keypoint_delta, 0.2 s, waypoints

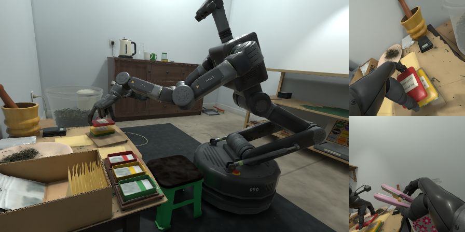R -328 218 1183, -18 19 -96, -79 -61 3, 35, tips 12 21 124, 24 71 125, 7 70 125, -10 41 61, -22 40 56. L -321 299 851, -1 100 -1, 77 2 64, 96, tips 15 10 124, 24 -103 125, 7 -103 126, -10 -42 56, -22 -42 51. Base. Camera 379, 2 28 96, 100 -8 0

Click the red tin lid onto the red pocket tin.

R501500500487492500510510499t501505499i499498500m500499500r500500501l500500500 L524485458492498493513500508t500483503i499510503m500507501r500500500l500500500 B500500500
